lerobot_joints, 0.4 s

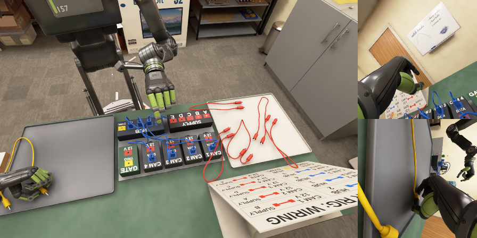R joints 36 38 -27 49 102 -79 -154, 541 -305 7, 59 34 -73, -50 87 0, 2, tips 18 32 107, 19 55 108, 6 43 72, -10 40 64, -21 39 57. L joints 18 18 -26 116 -7 -44 29, 569 98 229, 71 -15 -68, -66 17 -73, 12, tips 15 -27 124, 15 -66 125, 6 -43 74, -10 -41 66, -21 -39 59. Torso joints 432. Base. Camera 828 14 625, -49 29 -82, 44 90 5
{"right_j1.pos": 35.9, "right_j2.pos": 37.5, "right_j3.pos": -27.4, "right_j4.pos": 48.9, "right_j5.pos": 101.9, "right_j6.pos": -79.2, "right_j7.pos": -154.2, "right_grip.pos": 2, "right_thumb_x.pos": 17.6, "right_thumb_y.pos": 32.2, "right_thumb_z.pos": 106.6, "right_index_x.pos": 19.4, "right_index_y.pos": 55.4, "right_index_z.pos": 108.4, "right_middle_x.pos": 6.5, "right_middle_y.pos": 43.5, "right_middle_z.pos": 72.1, "right_ring_x.pos": -9.7, "right_ring_y.pos": 40.0, "right_ring_z.pos": 63.8, "right_little_x.pos": -21.4, "right_little_y.pos": 38.8, "right_little_z.pos": 57.5, "left_j1.pos": 18.1, "left_j2.pos": 18.0, "left_j3.pos": -26.2, "left_j4.pos": 115.9, "left_j5.pos": -7.4, "left_j6.pos": -44.4, "left_j7.pos": 28.9, "left_grip.pos": 13, "left_thumb_x.pos": 15.0, "left_thumb_y.pos": -27.3, "left_thumb_z.pos": 124.5, "left_index_x.pos": 15.2, "left_index_y.pos": -66.1, "left_index_z.pos": 125.2, "left_middle_x.pos": 6.4, "left_middle_y.pos": -43.4, "left_middle_z.pos": 74.3, "left_ring_x.pos": -9.9, "left_ring_y.pos": -40.6, "left_ring_z.pos": 65.6, "left_little_x.pos": -21.5, "left_little_y.pos": -39.5, "left_little_z.pos": 59.2, "t1.pos": 432.4, "forward.pos": 0.0, "left.pos": 0.0, "turn_left.pos": 0.0}

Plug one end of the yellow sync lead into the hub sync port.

{"right_j1.pos": 35.6, "right_j2.pos": 37.9, "right_j3.pos": -27.3, "right_j4.pos": 50.0, "right_j5.pos": 101.8, "right_j6.pos": -79.2, "right_j7.pos": -153.5, "right_grip.pos": 0, "right_thumb_x.pos": 20.3, "right_thumb_y.pos": 52.6, "right_thumb_z.pos": 94.1, "right_index_x.pos": 23.4, "right_index_y.pos": 33.4, "right_index_z.pos": 92.4, "right_middle_x.pos": 6.5, "right_middle_y.pos": 43.6, "right_middle_z.pos": 67.4, "right_ring_x.pos": -9.6, "right_ring_y.pos": 40.0, "right_ring_z.pos": 59.2, "right_little_x.pos": -20.9, "right_little_y.pos": 39.6, "right_little_z.pos": 53.8, "left_j1.pos": 18.1, "left_j2.pos": 18.0, "left_j3.pos": -26.2, "left_j4.pos": 116.0, "left_j5.pos": -7.4, "left_j6.pos": -44.5, "left_j7.pos": 28.9, "left_grip.pos": 13, "left_thumb_x.pos": 15.1, "left_thumb_y.pos": -27.3, "left_thumb_z.pos": 124.5, "left_index_x.pos": 15.5, "left_index_y.pos": -66.2, "left_index_z.pos": 125.2, "left_middle_x.pos": 6.4, "left_middle_y.pos": -43.2, "left_middle_z.pos": 74.7, "left_ring_x.pos": -9.9, "left_ring_y.pos": -40.6, "left_ring_z.pos": 65.1, "left_little_x.pos": -20.9, "left_little_y.pos": -38.9, "left_little_z.pos": 58.3, "t1.pos": 432.3, "forward.pos": 0.0, "left.pos": 0.0, "turn_left.pos": 0.0}
